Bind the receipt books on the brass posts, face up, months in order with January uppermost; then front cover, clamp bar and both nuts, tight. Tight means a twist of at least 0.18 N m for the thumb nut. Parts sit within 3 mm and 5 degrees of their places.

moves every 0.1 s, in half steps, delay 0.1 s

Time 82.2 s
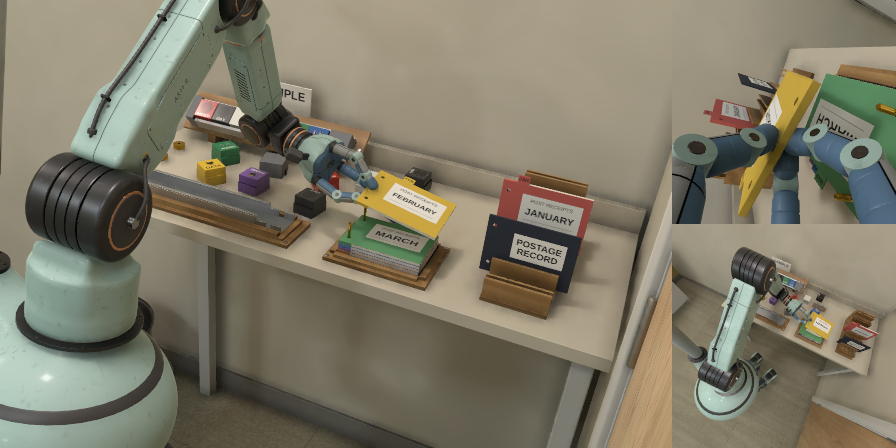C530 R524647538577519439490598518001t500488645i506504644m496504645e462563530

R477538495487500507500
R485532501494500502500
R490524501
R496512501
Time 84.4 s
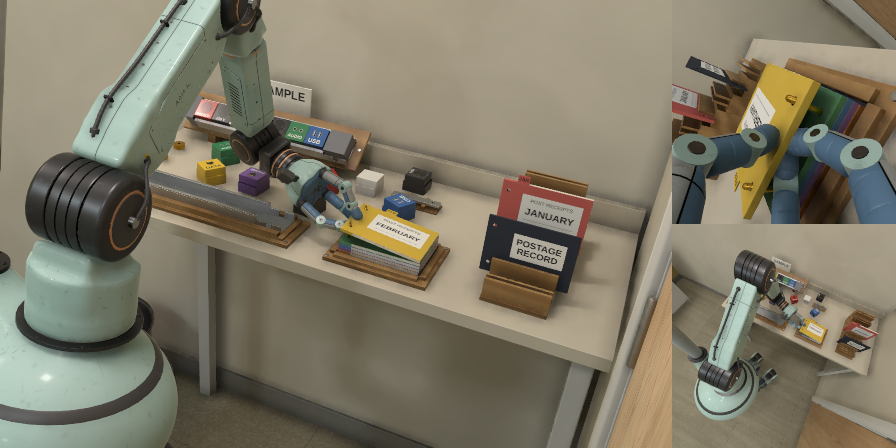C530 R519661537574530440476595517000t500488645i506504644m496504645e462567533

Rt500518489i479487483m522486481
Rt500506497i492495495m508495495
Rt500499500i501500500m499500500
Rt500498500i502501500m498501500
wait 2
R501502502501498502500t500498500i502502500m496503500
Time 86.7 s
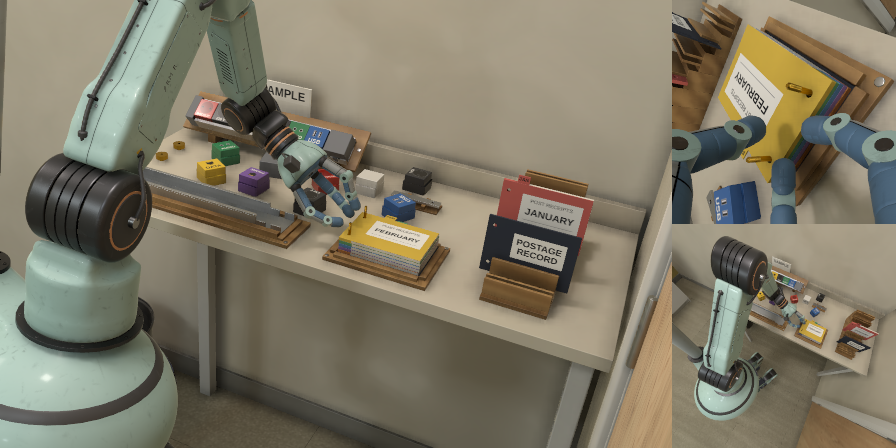C530 R516658539572559463447581527029t500477647i519511647m480511647e457549517

R503522501
R501520497
R501510496
R500506500
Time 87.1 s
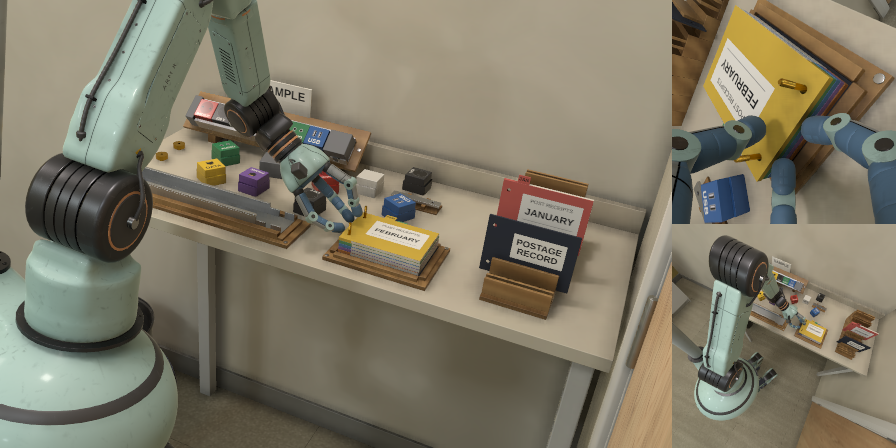C530 R517661539570563468443577526029t500477647i519511647m480511647e458548516

R500506506
hold
hold
hold
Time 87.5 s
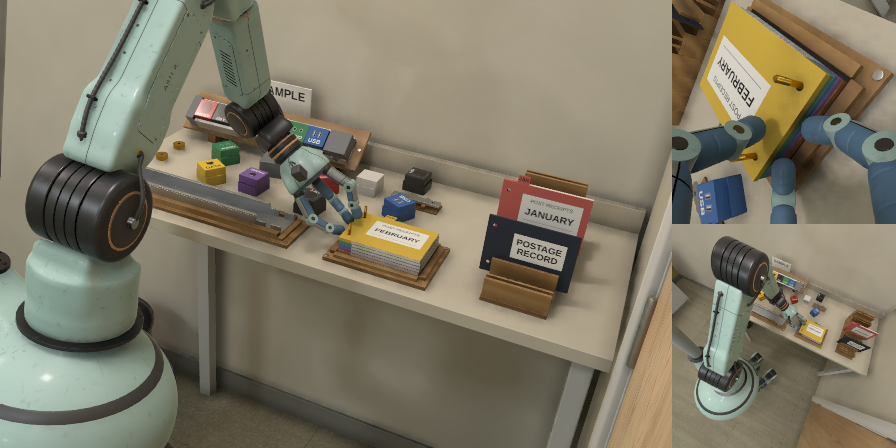C530 R517662540570563468443577526029t500477647i519511647m480511647e458549517

R496476501504502499500t500505500i496498500m504498500
R493452505507504495500t500507497i491495496m510495496
R499434503513508489500t500504500i497498500m504498500
R511432502520514484500t500508497i490494495m510494495
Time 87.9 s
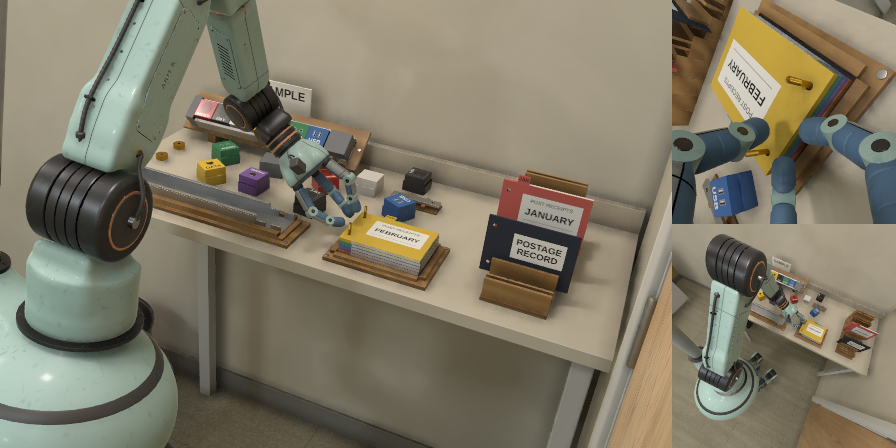C530 R516657540571563469444578529021t500481646i516509646m484509646e457546514

R539448501532522476500t500499501i502501501m498501501
R563468499542528468500t500498501
R576482499546530467500i505503503
R578488498547532466500
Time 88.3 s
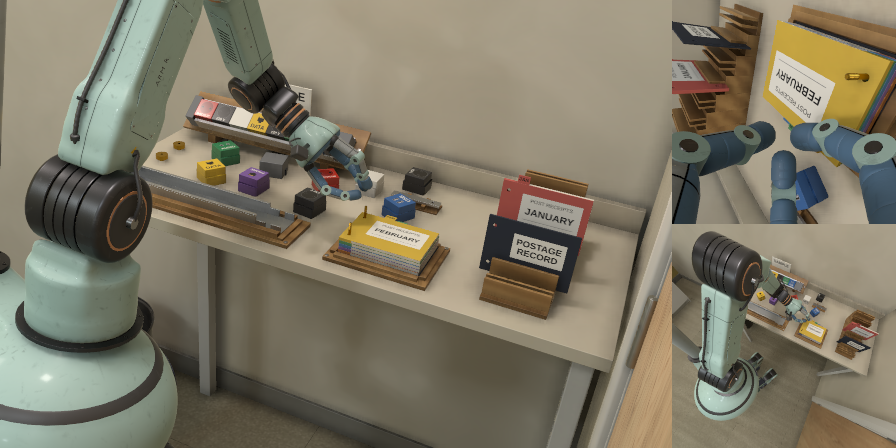C530 R524646540577557471464576554015t500483646i513508645m487507645e456543508

R578492498547532464500
R578492498545530465500
R578492498547530464500
R580490497547530464500
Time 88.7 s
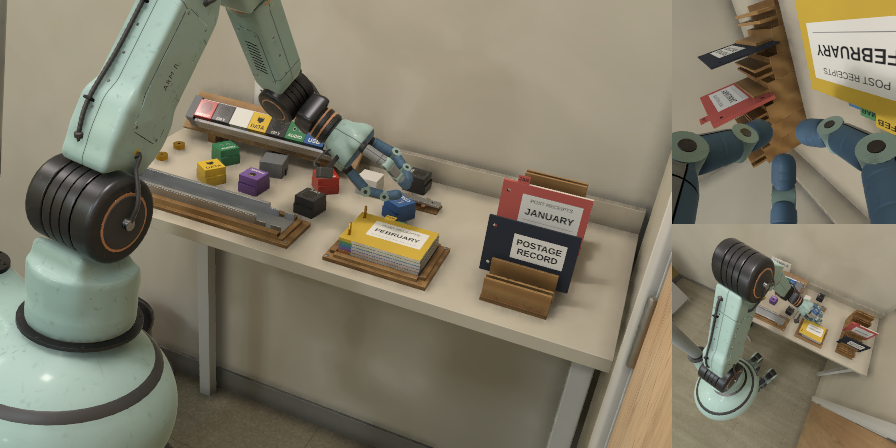C530 R541644540583547470498557582020t500482646i516509647m485509646e463547511

R582494499547530464500
R586498497547530464500
R583506494539526471500
R571514492531520479500
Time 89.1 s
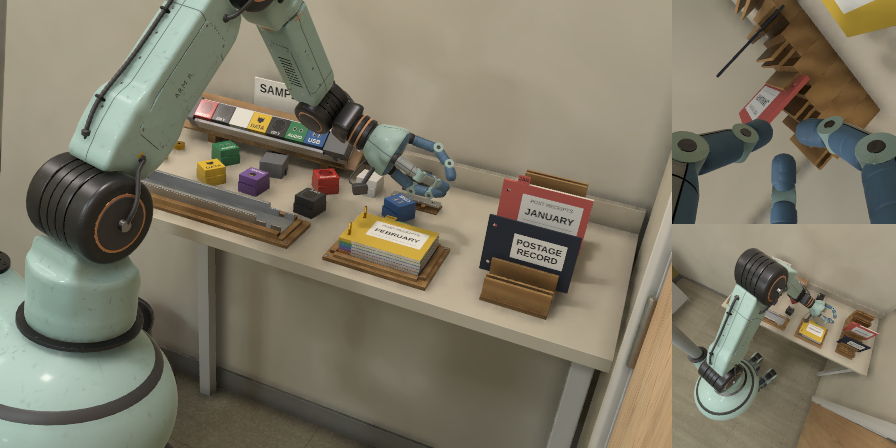C530 R559642539586536465529521593020t500482646i516509647m485509646e471555515

R557516493520512484500
R542514494513508489500
R522510496
R506504500
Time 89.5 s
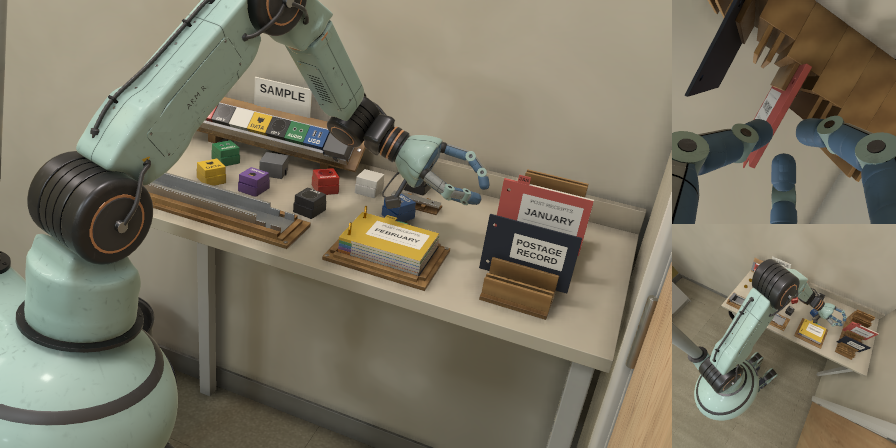C530 R572645537586531460542501591020t500482646i516509647m485509646e479562518

hold
hold
R509502497
R518506491
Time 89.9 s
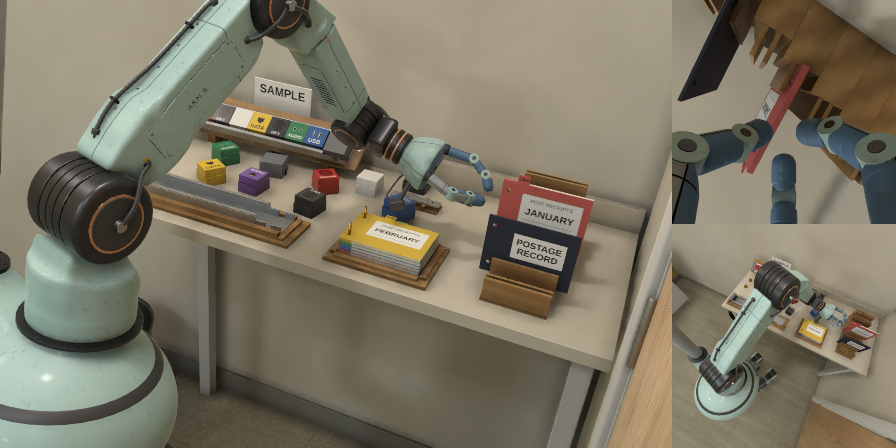C530 R573645537586531460542500591020t500482646i516509647m485509646e479563518

R529512486
R536514483
R533512484
R523508488
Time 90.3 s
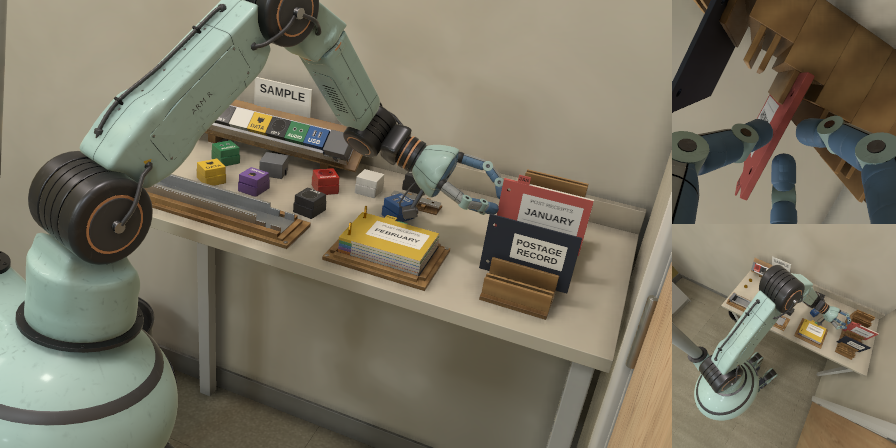C530 R580647534586531460542500591020t500482646i516509647m485509646e483565517

R511502494
hold
hold
Rt500504500i496497500m503498500
hold
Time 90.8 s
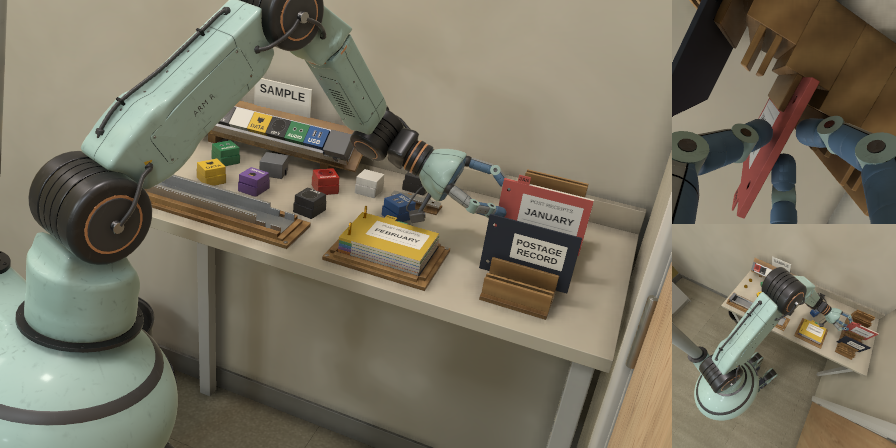C530 R582648533586531460542500591020t500482646i516509647m485509646e484566517

Rt500505500i495497499m504498500
Rt500504500i495497499m504498500
Rt500501500i495497500m504498500
Rt500499500i501500500m504498500
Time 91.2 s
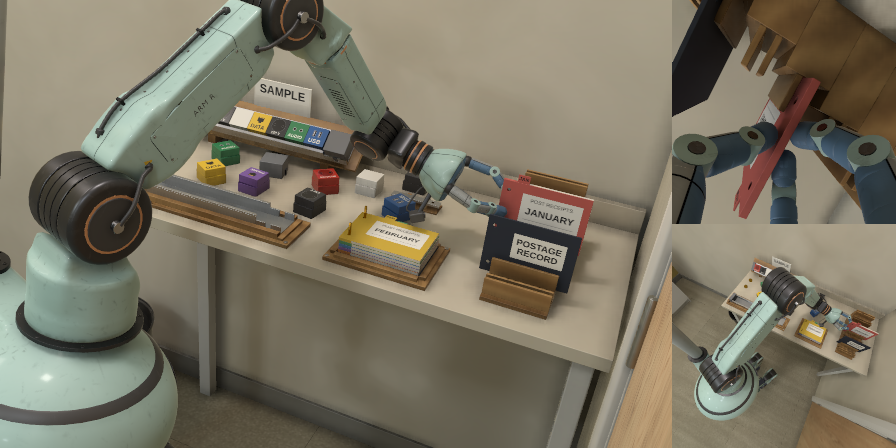C530 R582648533586531460542500591011t500487647i511507647m488507646e484566517

Rm504497500
Rm504497500
Rt500502499i498499499m501499499
Rt500513494i485492492m512492491
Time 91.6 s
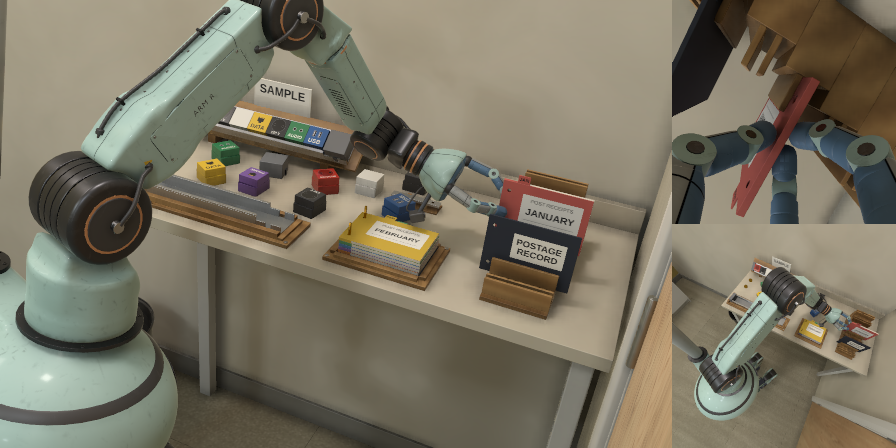C530 R582648533586531460542500591009t500485647i511506647m492505647e484566517

Rt500522488i474485482m523486481
Rt500527482i471482475m529482473
Rt500526483i474483477m528482474
Ri473483476
